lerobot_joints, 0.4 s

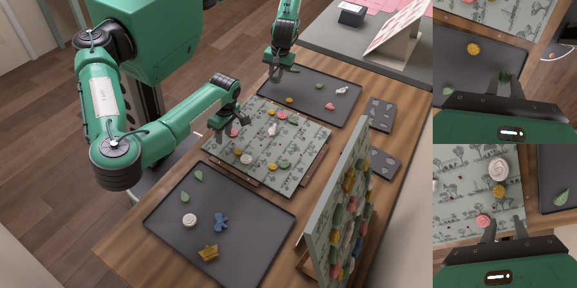R joints 89 38 -98 127 -96 84 -86, 425 -111 61, 0 0 -100, -7 -100 0, 38. L joints 103 61 -114 132 86 -76 -13, 421 261 61, 0 0 -100, -99 -12 0, 25. Torso joints 612. Base. Camera 779 -651 810, -37 52 -77, 82 58 0
{"right_j1.pos": 89.1, "right_j2.pos": 37.7, "right_j3.pos": -98.0, "right_j4.pos": 127.1, "right_j5.pos": -96.2, "right_j6.pos": 83.7, "right_j7.pos": -86.5, "right_grip.pos": 35, "left_j1.pos": 102.5, "left_j2.pos": 60.7, "left_j3.pos": -114.0, "left_j4.pos": 131.8, "left_j5.pos": 85.7, "left_j6.pos": -76.5, "left_j7.pos": -12.8, "left_grip.pos": 23, "t1.pos": 612.1, "forward.pos": 0.0, "left.pos": 0.0, "turn_left.pos": 0.0}

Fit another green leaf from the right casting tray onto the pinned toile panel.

{"right_j1.pos": 88.5, "right_j2.pos": 53.1, "right_j3.pos": -98.8, "right_j4.pos": 130.5, "right_j5.pos": -97.6, "right_j6.pos": 83.0, "right_j7.pos": -80.5, "right_grip.pos": 35, "left_j1.pos": 100.4, "left_j2.pos": 42.4, "left_j3.pos": -111.1, "left_j4.pos": 126.9, "left_j5.pos": 87.5, "left_j6.pos": -74.2, "left_j7.pos": -33.4, "left_grip.pos": 0, "t1.pos": 610.5, "forward.pos": -0.2, "left.pos": -0.1, "turn_left.pos": 0.0}
